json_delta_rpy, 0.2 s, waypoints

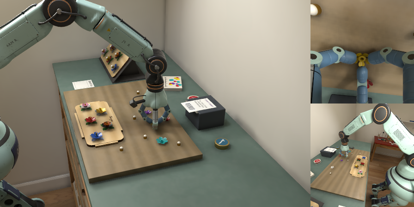R 561 -126 26, 0 1 -100, 31 95 1, 20, tips 0 -19 132, 16 10 132, -14 8 131. Base. Camera 172 -1209 761, 30 82 -49, 94 -33 1

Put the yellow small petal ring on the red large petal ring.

{"arm": {"position": {"x": -0.5, "y": 0.2, "z": 16.1}, "rotation": {"roll": 0.0, "pitch": 0.0, "yaw": -1.0}, "grip": 0.03, "thumb": {"thumb_x": 0.0, "thumb_y": 5.4, "thumb_z": -3.0}, "index": {"index_x": -6.5, "index_y": -5.0, "index_z": -4.0}, "middle": {"middle_x": 5.0, "middle_y": -3.0, "middle_z": -3.0}}, "base": {"forward": 0.1, "left": 0.0, "turn_left": 0.0}}
